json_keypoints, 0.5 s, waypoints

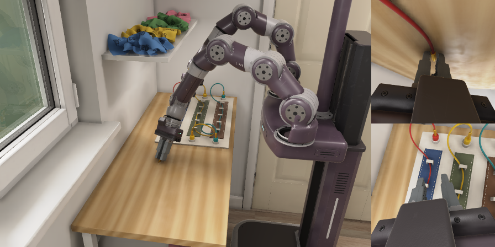R 483 -306 126, 23 -67 -71, -94 -33 1, 30. L 527 146 18, 25 46 -85, -88 48 0, 14. Base. Camera 271 1200 713, 13 -88 -46, -99 -15 0
{"right": {"points": [455.5, -226.2, 211.4, 506.2, -298.3, 126.3, 459.3, -314.6, 126.6]}, "left": {"points": [497.8, 91.4, 120.3, 512.4, 154.2, 17.8, 542.0, 138.2, 17.7]}, "base": [0.0, 0.0, 0.000]}

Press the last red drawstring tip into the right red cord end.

{"right": {"points": [455.7, -226.1, 211.4, 506.4, -298.1, 126.3, 459.6, -314.4, 126.6]}, "left": {"points": [484.5, 67.3, 101.8, 511.4, 149.4, 16.9, 540.9, 133.3, 17.3]}, "base": [0.7, 0.1, -0.001]}
